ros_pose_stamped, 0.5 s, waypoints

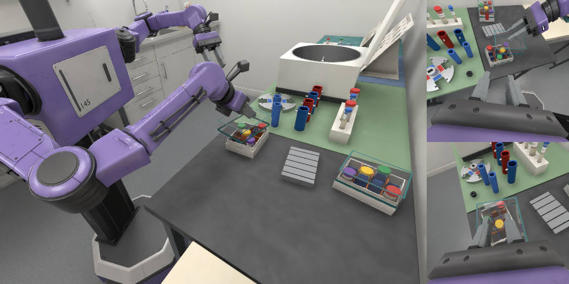R 565 102 153, 37 60 -71, 85 -53 0, 31. L 431 289 235, 50 -50 -71, -70 -71 0, 36. Camera 643 -482 482, -25 76 -61, 96 26 -6
right_pose: {position: {x: 0.5651, y: 0.1019, z: 0.1527}, orientation: {x: -0.808, y: -0.450, z: -0.331, w: 0.187}}
right_gripper: {position: 0.0309}
left_pose: {position: {x: 0.4311, y: 0.2889, z: 0.2352}, orientation: {x: 0.854, y: -0.353, z: 0.355, w: 0.144}}
left_gripper: {position: 0.0363}

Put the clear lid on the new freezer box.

right_pose: {position: {x: 0.5768, y: 0.1378, z: 0.1326}, orientation: {x: -0.747, y: -0.544, z: -0.309, w: 0.225}}
right_gripper: {position: 0.0000}
left_pose: {position: {x: 0.4312, y: 0.2892, z: 0.2354}, orientation: {x: 0.854, y: -0.353, z: 0.355, w: 0.145}}
